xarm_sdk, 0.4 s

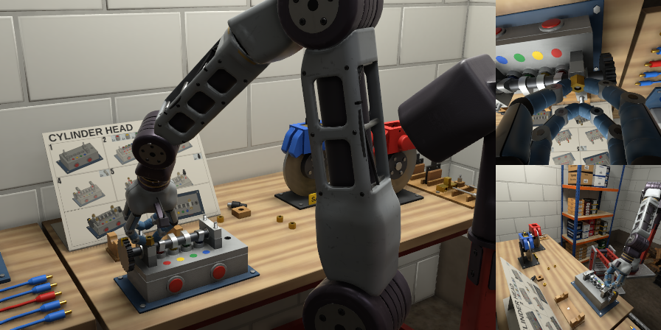R 640 -350 139, 16 -46 -87, 95 32 0, 10, tips 18 -13 145, 18 13 145, -18 5 146, -18 -4 146. Base. Camera 550 650 591, -11 -95 -30, -99 12 -1
arm.set_servo_cartesian([640.1, -350.1, 138.8, 179.7, 29.1, 108.8])
arm.set_gripper_position(67)
arm.move_thumb(17.8, -13.2, 145.5)
arm.move_index(18.4, 12.7, 145.1)
arm.move_middle(-18.4, 4.9, 145.8)
arm.move_ring(-18.4, -4.0, 146.1)
base.move(0.0, 0.0, 0.0)

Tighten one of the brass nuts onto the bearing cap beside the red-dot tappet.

arm.set_servo_cartesian([630.4, -350.9, 138.5, 180.0, 28.2, 65.8])
arm.set_gripper_position(0)
arm.move_thumb(18.1, 18.5, 125.3)
arm.move_index(18.4, -29.1, 115.4)
arm.move_middle(-18.4, -38.9, 108.4)
arm.move_ring(-18.4, 39.3, 107.6)
